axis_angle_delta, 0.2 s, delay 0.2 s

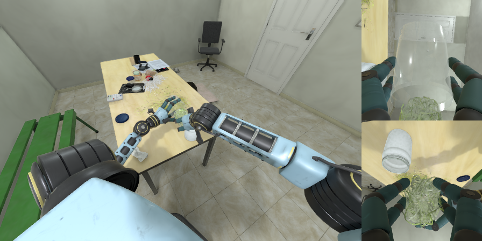R 441 274 253, 33 56 -76, -86 51 0, 35, tips 19 -26 131, 19 25 131, -19 30 132, -19 -30 132. L 503 386 252, 99 -10 -3, 3 4 100, 78, tips 19 48 132, 19 -47 133, -19 -51 132, -19 51 133. Camera 116 52 681, 54 43 -72, 62 -79 0

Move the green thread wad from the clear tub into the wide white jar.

right position: -0.7 -1.1 2.9; rotation: 0.76 0.01 0.65 0.8; gripper: 3.5; thumb: 0.0 0.0 -0.1; index: 0.0 0.0 0.0; middle: 0.0 -1.6 -0.3; ring: 0.0 1.5 -0.3
left position: -0.6 0.6 -3.0; rotation: -0.67 0.70 -0.26 16.0; gripper: 6.4; thumb: 0.0 -0.1 0.0; index: 0.0 0.5 0.0; middle: 0.0 0.9 0.1; ring: 0.0 -1.0 0.1
